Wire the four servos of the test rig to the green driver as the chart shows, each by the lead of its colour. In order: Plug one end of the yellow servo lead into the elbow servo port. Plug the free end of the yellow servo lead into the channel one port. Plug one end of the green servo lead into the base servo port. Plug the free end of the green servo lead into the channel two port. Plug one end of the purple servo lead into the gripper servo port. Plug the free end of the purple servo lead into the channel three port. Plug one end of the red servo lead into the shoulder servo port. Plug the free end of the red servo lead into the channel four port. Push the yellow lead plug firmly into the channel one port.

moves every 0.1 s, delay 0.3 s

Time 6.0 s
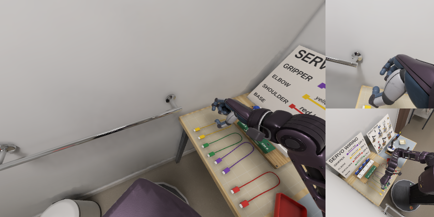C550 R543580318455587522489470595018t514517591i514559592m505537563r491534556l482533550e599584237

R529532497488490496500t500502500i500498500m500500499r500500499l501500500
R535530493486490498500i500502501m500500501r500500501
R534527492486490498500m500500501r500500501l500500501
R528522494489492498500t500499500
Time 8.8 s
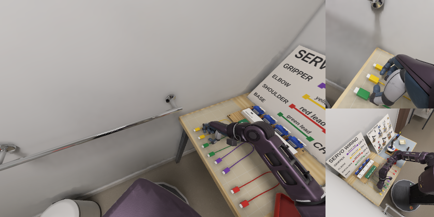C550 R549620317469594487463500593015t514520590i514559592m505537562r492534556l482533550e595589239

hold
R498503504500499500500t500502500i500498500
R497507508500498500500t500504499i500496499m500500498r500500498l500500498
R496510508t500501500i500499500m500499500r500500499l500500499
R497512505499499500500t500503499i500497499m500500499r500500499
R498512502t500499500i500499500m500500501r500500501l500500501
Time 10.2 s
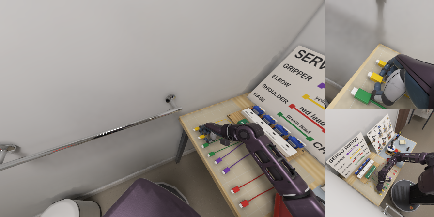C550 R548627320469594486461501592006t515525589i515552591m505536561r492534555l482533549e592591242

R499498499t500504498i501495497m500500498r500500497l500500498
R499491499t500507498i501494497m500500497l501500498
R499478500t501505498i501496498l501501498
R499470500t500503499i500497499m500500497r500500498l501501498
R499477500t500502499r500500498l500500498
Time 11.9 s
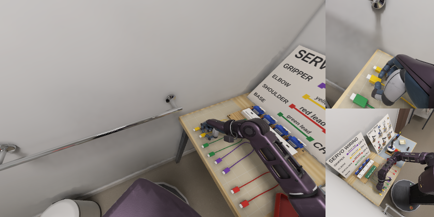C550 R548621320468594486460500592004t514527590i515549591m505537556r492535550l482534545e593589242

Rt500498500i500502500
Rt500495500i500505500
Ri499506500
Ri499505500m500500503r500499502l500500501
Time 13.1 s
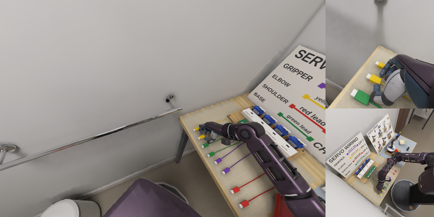C550 R548626320469594486460500592012t515522590i514556591m505537561r492533553l482534546e592591242

Rr500501501l501499503
Rt500505500i501495500
hold
hold
Ri500495500
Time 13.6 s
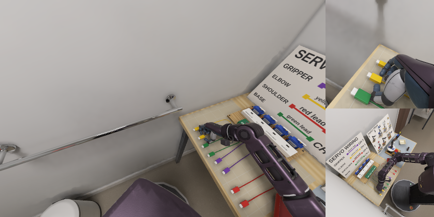C550 R548627320469594486460500592012t515522590i514556591m505537562r492534556l482533549e592591242

hold
R499496501t500499500i499500500
R499490500t500500499i500498499r500500499l500500499
R499478500t500504498i501496497m500500497r500500497l500500498
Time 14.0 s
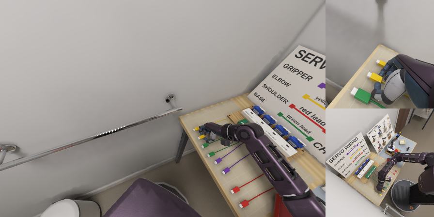C550 R548627320469594486460500592005t515526590i515551592m505537562r492534556l483533550e592591242

R499470500t500503499i501497498
R499477501i500497499l500500498
R498491500m500500497r500500498l500500498
Rr500500498
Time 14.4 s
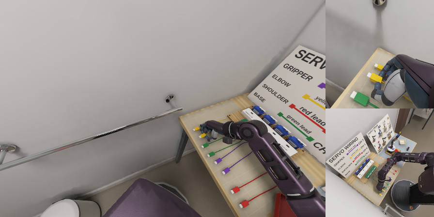C550 R548621320469594487461500592004t515526590i515549591m505537560r492534554l482533549e593590242

Rt501503499m500500497r500500498l500501498
hold
R503498502501500499500
R511493505503500496500i501496499r500501499l500501499
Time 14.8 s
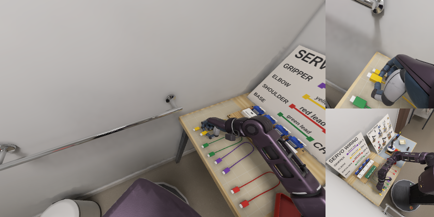C550 R548617320469594487461500592004t515526590i515549591m505537557r492534552l482533547e594587243

R521488508505501493500
R529484511507502490500
R536481514509502488500
R541479516509502486500
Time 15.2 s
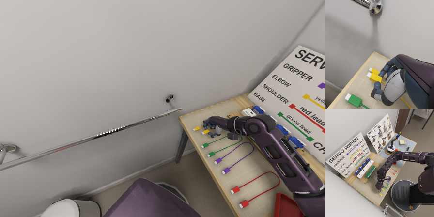C550 R551615321472595489461499592004t515526590i515549592m505537556r492534550l482534545e594586243

R542479518508502485500e510479502
R542479519507502485500e508478505
R543479520506502484500t500504499i500496498r499500499
R543480521505502483500t500505498i500495497m500500499r499501498l500500499
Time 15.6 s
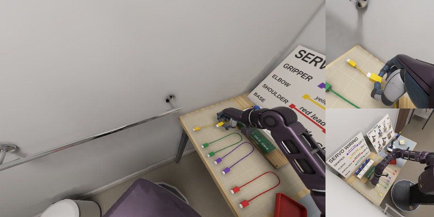C550 R567607328489599502463494593004t515526590i516549592m505537556r492535550l482535545e598580243

R543481521504501482500t500506498m500501498
R542481522504501482500t500507498i501494497r500501498l500500499
R541482521504501482500t500508497i501493496
R541484519505502482500t501508497m500500499l500501499
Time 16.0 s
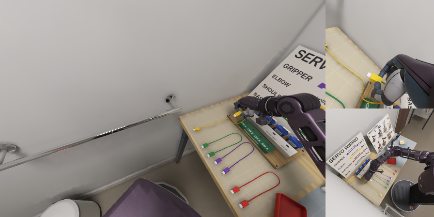C550 R586599337511599510464495593004t515526590i515549592m505537555r491535549l482535544e600572246

R537489513505502483500
R532496505506502483500
R527505496507502483500
R523514488507501483500
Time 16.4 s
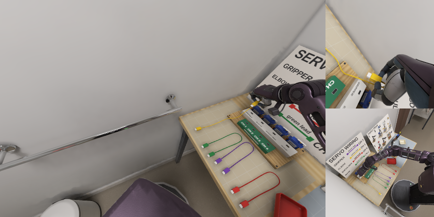C550 R605592345535592515465498593004t515527590i515549592m505538553r491536547l481535543e600564252

R518519483507500484500t500505498i501495497
R515520482507500486500t500503499i501497498
R512518484506501488500m500500501r500500501l501499501
R509514487505501490500m500500502
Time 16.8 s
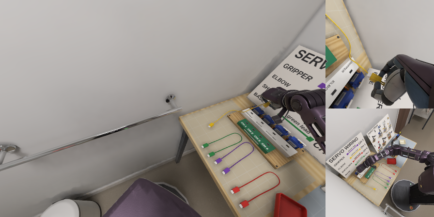C550 R617595343556580523466498594004t515527590i515549592m505538553r491536547l481536543e602566248

R505509491504501494500
R502504496502501497500
hold
hold
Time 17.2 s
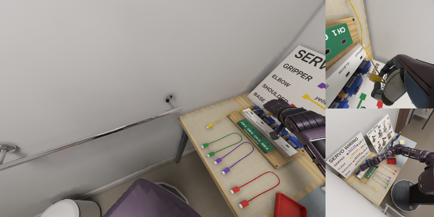C550 R623601337568568528466495594004t515527590i516549592m505538554r491536548l482535544e603574238

hold
hold
hold
hold
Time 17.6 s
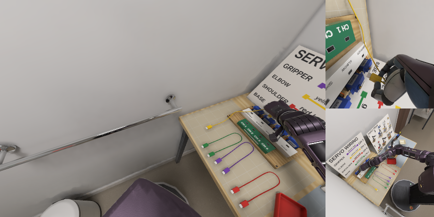C550 R623602337569566528467495594004t515527590i516549592m505538555r491536548l482535544e603575236

hold
hold
hold
R499504500499499500500
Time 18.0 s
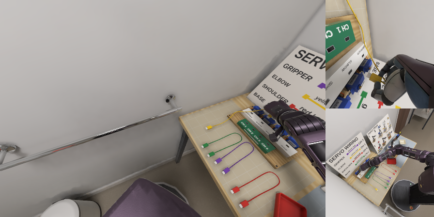C550 R623602337569566528467495594004t515527590i516549592m505538555r491536548l482535544e603575236

R499509500499498499500
R500514500498497499500
R500517499497497499500
R500515500498497499500
R499511500498498499500
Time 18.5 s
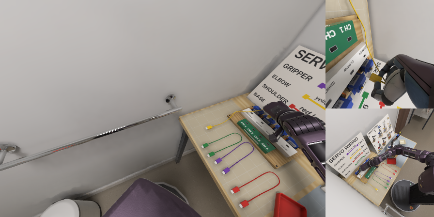C550 R623604337569566529465495594004t515527590i516549592m505538555r491536548l482535544e603576236

R499506500
hold
hold
hold
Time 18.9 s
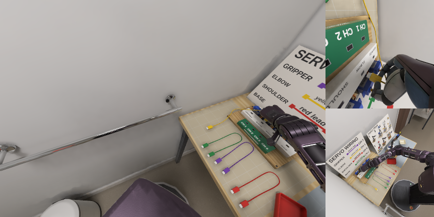C550 R624610337569566529462499592004t515527590i516549592m505538555r491536548l482535544e602577237

hold
hold
R499498500
hold
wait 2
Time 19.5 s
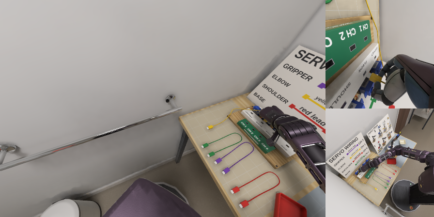C550 R624611337569566529462499592004t515527590i516549592m505538555r491536548l482535544e602577237

R499501499502501501500
R499503498504503501500e499505496
R499503498504503501500
R498502499
R497502500
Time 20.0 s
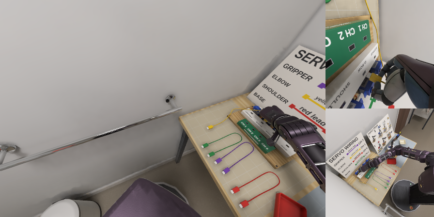C550 R624611337569567529462498593004t515527590i516549592m505538555r491536548l482535544e602577237

R498502502
R499501503
R500501503
R500501502
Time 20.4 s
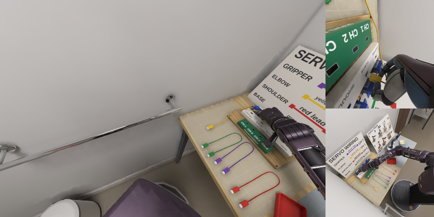C550 R624612336569566530465495593004t515527590i516549592m505538555r491536548l482535544e602579236

R500501501
hold
R499501500
R499502499
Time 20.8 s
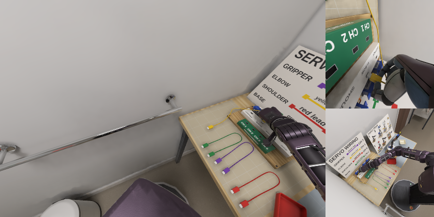C550 R624613337569566530465495593004t515527590i516549592m505538555r491536548l482535544e601579237

R498503498
R497502498t502504498i500496498l500500501
R495502498499500501500t502505498i500495498
R494501498498500503500t503506498m500500499r500500499l500500499
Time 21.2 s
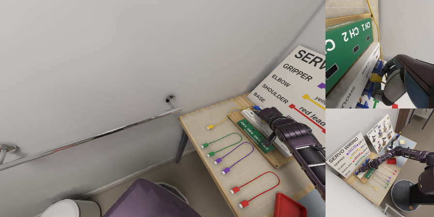C550 R624613337569566530464495593004t514526590i516549592m505538555r491536548l482535544e601579237

R494501498498499505500i501494497m500500498
R494502498497499508500t503507497i502493497
R494502498496500510500t502508497
R496502498497500507500
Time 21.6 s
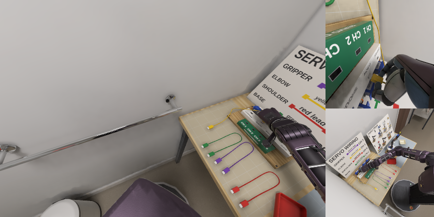C550 R623614337567568529465495593004t514527590i515549592m505538555r491536548l482535544e601579236

Rt500508497i500492496
hold
hold
hold
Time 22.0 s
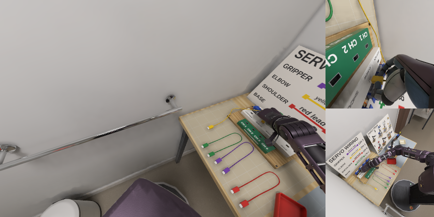C550 R621614336559576527464495593004t515527590i517549592m505538553r492536548l482535543e602577237

R500502501t502512495i503487493
R500504501t502515493i503485491
R500506501
R500508500t503515492i504484490
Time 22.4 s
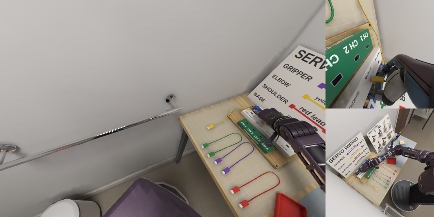C550 R621614335559576527464495593004t514527590i515550592m505538553r492536548l482535543e602577237

R500509500i503484490
R500509500
hold
hold
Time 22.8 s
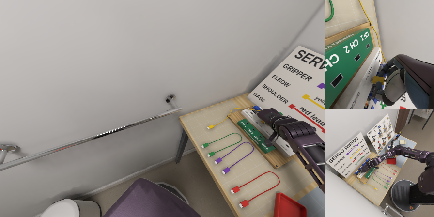C550 R622615336559576527464495593003t513528590i515550592m505538553r492536548l482535543e602577237

R499502500
R498499499
R498497500
R499496500
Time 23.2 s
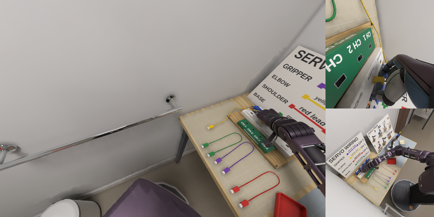C550 R622616336559576527464494593004t513527590i515550592m505538553r492536548l482535543e602578237

R499496500500500500500t502511495i502488493r500501499l500501499
Rt502510496i502489494
R498498500t501511495i501488493
Rt501513494i500487492
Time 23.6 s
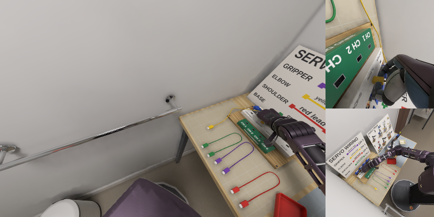C550 R621616336559576526464495593004t514527590i515549592m505538553r492536548l482535543e602577237

Rt502515493i501485491
Rt502513493i500486491r500499501l500499501
Rt501507497i500493495m500499504r500498502
Rt501500499i500502498m500498507r500499505l501497504
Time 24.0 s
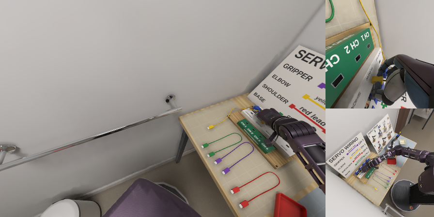C550 R621615336559576526464495593003t514527590i518549593m505538553r492537547l482536542e602577237

Rt501498500i500505499m500500505r500499505l501498507
Ri499505499m500500505
Rt500498500i499504500m500501505
Rt500499500i500501500r500500502
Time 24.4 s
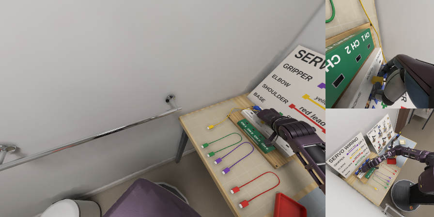C550 R621615336559577526464495593003t514527591i515550592m505536557r492535549l482534544e602577237

Rm500501503
R498496499i500499500r500500502
R496490498m499500502
R492483500500500501500t499495500i499504500m499500501
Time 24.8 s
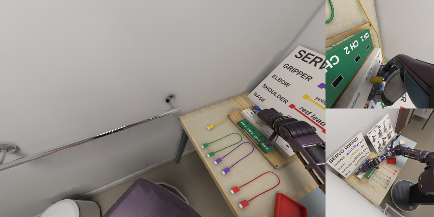C550 R621615336559576527464495593008t515525591i515555592m505537562r492534553l482533550e602577237

R487477503499500503500m500500499r500499501
R483474508497500506500t500497500
R479474513496500509500t500499500
R476479514495500513500i500501500
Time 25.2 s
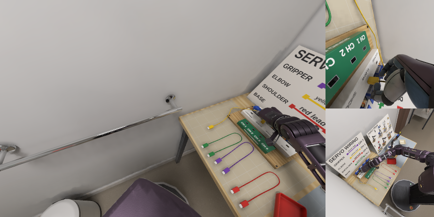C550 R620612335558577527464495593010t514523591i515555592m505537564r492534555l482533550e603576236

R474486509494499516500
R472491500493499518500
R471496491493500518500
R471499485493500518500
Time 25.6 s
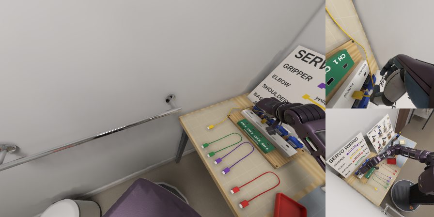C550 R612602340548585522465495594015t514520591i514558592m505537563r492533556l482533550e603570243

R471500483493500519500e503500494
R472501484493500519500
R471504486492500519500
R470509490492500518500
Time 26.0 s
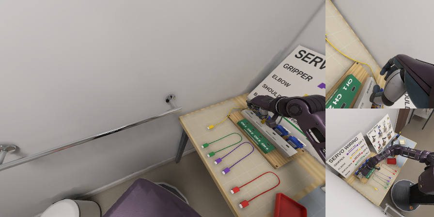C550 R599600337524596513466496594015t514520591i514559592m505537563r492533556l482533550e602569244

R469514495492500518500
R469518499492500518500
R471521502493501517500
R474520503494501515500
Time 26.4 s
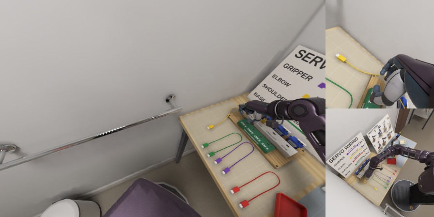C550 R587602330498600503467497594015t514520591i514559592m505537563r492533556l482533550e602571243

R479517503495500512500
R486511502497500507500
R493505501499500503500
hold
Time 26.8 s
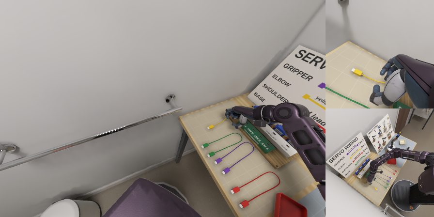C550 R574610330474596492468499595015t514520591i514559592m505537563r492533556l482533550e598577246

hold
hold
R493505502500499499500t500502499i500498499m500500499
R486511504499498499500t501505498i501495498m500500498r500501498l500500499
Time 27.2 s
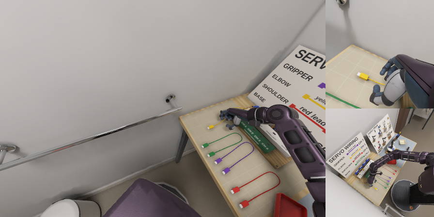C550 R571613331467594490468499595015t514520591i514559592m505537563r492533556l482533550e596579248

R479517505499497500500t500502500i500498500m500500499r500500499l500501500
R478520506500497500500t500503499i500497499m500500498r500500499l500500499
R483521504500497500500t500499501i500500501m500500501r500500501l500500501
R490518502t500502499i500497499m500499500r499500500l500500499
R495514501t500499500i500499500m500500501r500500501l500500501
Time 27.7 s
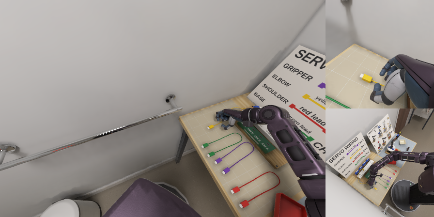C550 R566617332468594488465500594010t514523589i515556591m505537562r492534554l482533549e594581250

R497511500t500499501i500501501m500500501
Rt500499501
R499501500
hold
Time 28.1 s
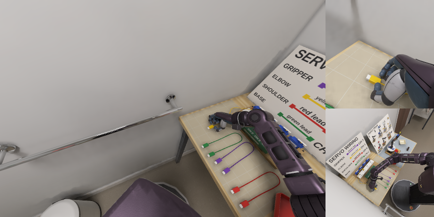C550 R562625333468594487463500593008t514524589i515554590m505536562r491534555l482533549e590585252

Rt500505500i500495500
hold
Ri500495500
Rt500500501
R499498500t500499499i500498499m500500499l500500499
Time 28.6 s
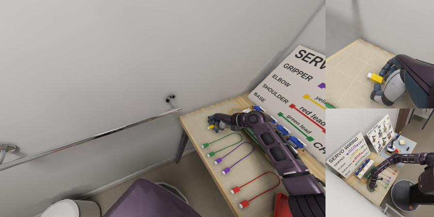C550 R561627333468594487463500593009t514524590i515555592m505537563r492534556l482533550e590586252

R499494500t501503498i501495497m500500497r500500498l500500498
R499484500t501506496i501493496l501500498
R499472500t501503498i501497498m500500497r500500497l501501498
R499473499t500502499i500497499m500500497l501500498e508486501
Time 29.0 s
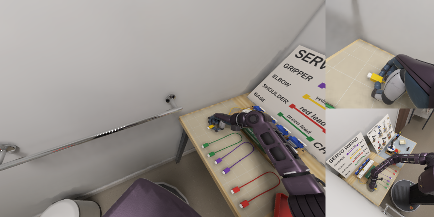C550 R562627333468594487463500593005t514527591i515551592m505537562r492534556l482533550e590586252

R499485499r500500498l500500498
Rm500500497r500500498l500500498
Rr500500498
Rt500503499r500501498
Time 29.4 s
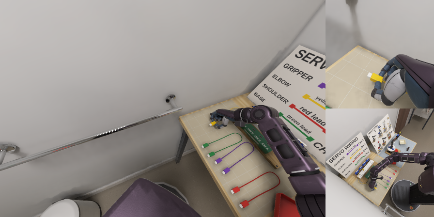C550 R562618333468594487463500593004t515527589i515550591m505537558r492534553l483534547e593582252

R499498501500500499500l500501499
R502494501501500496500
R507489501503499493500
R512483500504499490500
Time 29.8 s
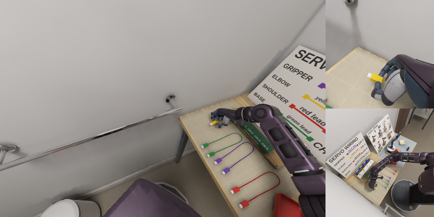C550 R562617333468594487463500593004t515527590i515550591m505537555r492534550l482534545e593581252

R516477500505500487500
R519475501506500485500
R520476501507500483500
R522480501507500483500
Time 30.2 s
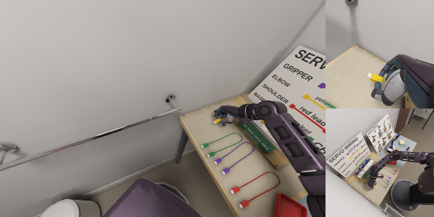C550 R566612333479597491462501593004t515527590i515550591m505537555r492535550l482534545e595578251

R523486501507499483500
R525491501507499483500
R525495501507500483500
R527497501507501483500
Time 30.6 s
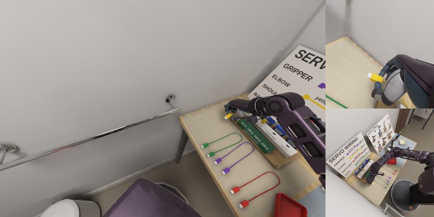C550 R576603334502600501463500593004t515527590i515550591m505537555r492535550l482534545e599571250

R526499501507501483500
R525501501508501483500
R523502501508501484500
R522505501508501484500
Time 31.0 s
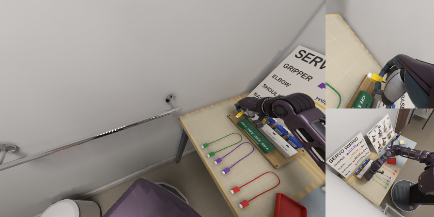C550 R588601335526596511463499593004t515527590i515550591m505537555r492535550l482534545e602569246

R520508501508501483500
R517512500508502484500
R514513500508502486500
R510512500506502488500
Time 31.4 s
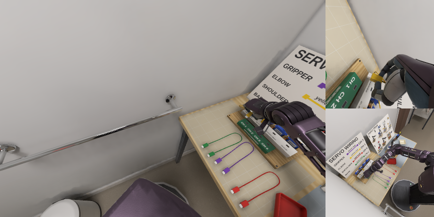C550 R599602336548585521463497593004t515527590i515550591m505537555r492535550l482534545e603570242

R507509500505501491500t500503500
R502511500503501495500e498507497
R500513499
R499509500
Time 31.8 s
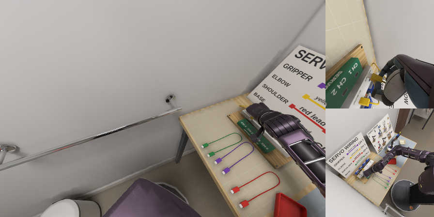C550 R606607337563572528465495594004t515527590i515550591m505537555r492535550l482534545e602576238

hold
hold
hold
R497502498500498500500
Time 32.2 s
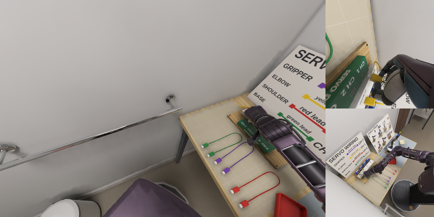C550 R606611336565570529465494594004t514527590i515550591m505537555r492535550l482534545e601578238

R496505496501497500500
R497505497501497500500
R498502501
R499501503
R500501504
